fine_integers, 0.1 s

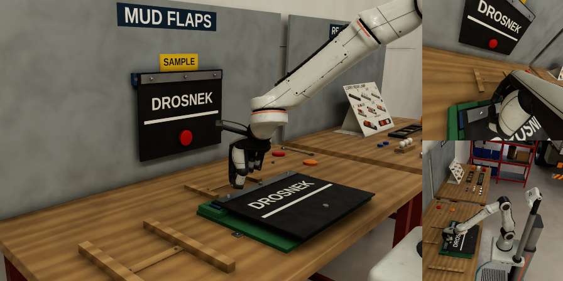R 622 85 71, 14 7 -99, 76 -65 6, 0, tips 24 51 155, 26 79 157, 10 64 92, -14 60 82, -30 59 75. Base. Camera -71 893 460, 68 -70 -23, -71 -70 1
62236,8465,7083,-28380,-13183,-2462,0,2424,5083,15507,2622,7912,15680,955,6356,9195,-1400,6048,8218,-3045,5859,7462,0,0,0

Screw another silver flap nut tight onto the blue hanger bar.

61830,9601,6389,-27777,-14080,-1861,37,2446,5484,15348,2684,7544,15491,955,6369,9197,-1422,5992,8230,-2991,5862,7457,0,6,0
